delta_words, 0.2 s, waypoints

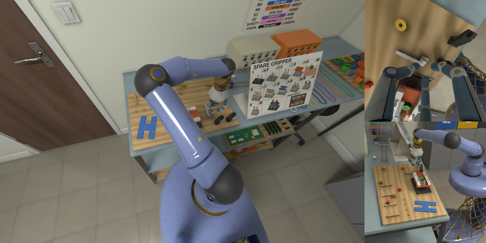R 170 634 495, 0 100 0, 15 0 -99, 27, tips 0 -22 147, 19 11 147, -19 11 146. Base. Head -15 57. Camera 729, 0 84 54, 100 0 0

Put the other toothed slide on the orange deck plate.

R down 6 tipaway 0 close 1t500500500i500500500m500500500 B500500500
